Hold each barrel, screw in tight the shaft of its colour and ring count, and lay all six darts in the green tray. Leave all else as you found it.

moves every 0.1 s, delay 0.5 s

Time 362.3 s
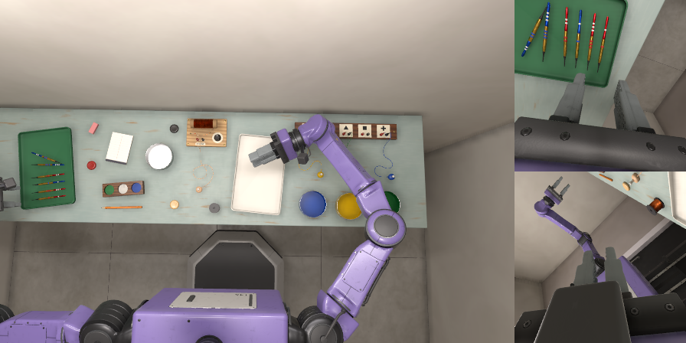C583 R498751288410517460535583456016e582713240 L320759260502600500514500401039e344710180

hold
hold
hold
hold
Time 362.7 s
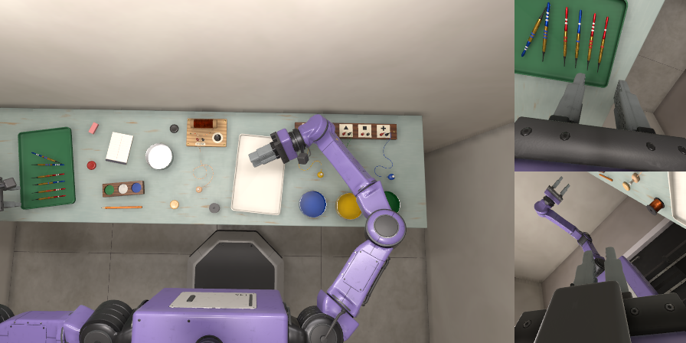C583 R498751288410517460535583456016e582713240 L320759260502600500514500401039e344710180

done
